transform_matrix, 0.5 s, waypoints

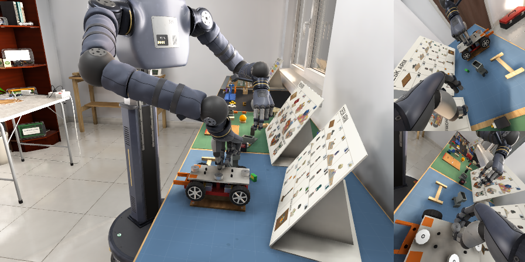R 522 -121 853, 0 1 -100, -32 95 1, 16, tips 16 33 123, 25 65 125, 6 62 124, -10 43 56, -22 42 51. L 449 169 895, 0 0 -100, -67 74 0, 37, tips 14 -20 125, 23 -73 125, 7 -73 125, -10 -40 66, -21 -39 59. Base. Camera 996 -687 1216, -68 66 -33, 70 72 0
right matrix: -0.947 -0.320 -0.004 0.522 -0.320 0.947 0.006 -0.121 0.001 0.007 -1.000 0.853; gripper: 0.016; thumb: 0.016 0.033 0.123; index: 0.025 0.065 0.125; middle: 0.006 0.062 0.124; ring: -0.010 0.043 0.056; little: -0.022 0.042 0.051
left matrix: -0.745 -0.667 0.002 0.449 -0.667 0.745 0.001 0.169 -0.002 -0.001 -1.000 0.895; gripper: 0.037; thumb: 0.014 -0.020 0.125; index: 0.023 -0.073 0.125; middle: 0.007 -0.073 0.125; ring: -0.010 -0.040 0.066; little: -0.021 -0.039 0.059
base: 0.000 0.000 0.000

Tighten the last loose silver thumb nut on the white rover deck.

right matrix: -0.948 -0.317 -0.003 0.522 -0.317 0.948 0.005 -0.122 0.001 0.006 -1.000 0.853; gripper: 0.019; thumb: 0.016 0.031 0.123; index: 0.025 0.068 0.125; middle: 0.006 0.065 0.124; little: -0.021 0.042 0.051
left thumb: 0.015 -0.020 0.125; little: -0.021 -0.039 0.060
